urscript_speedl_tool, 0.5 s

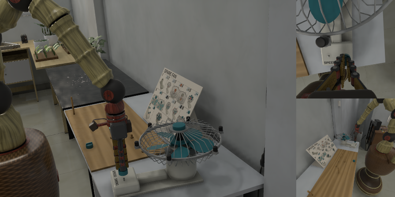R -145 628 1092, 0 100 1, 22 1 -98, 5. Base. Camera 1476, -3 33 94, 100 8 0

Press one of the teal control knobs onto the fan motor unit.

speedl(in_tool([0.000, 0.002, 0.022, 0.00, 0.00, 0.00]), a=5)
rq_move(255)
set_base([0.000, 0.000, 0.000])
